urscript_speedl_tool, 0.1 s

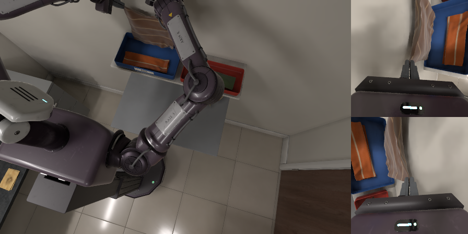R -20 682 665, -6 81 58, 23 -56 80, 2. L -245 679 724, 44 79 42, -23 56 -80, 2. Base. Camera 2041, 0 96 28, 100 0 0

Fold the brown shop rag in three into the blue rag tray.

speedl(in_tool([-0.011, -0.005, 0.038, -0.06, -0.02, -0.03]), a=5) # right
rq_move(248) # right
speedl(in_tool([-0.003, 0.011, 0.012, 0.10, 0.00, 0.03]), a=5) # left
rq_move(248) # left
set_base([0.000, 0.000, 0.00])
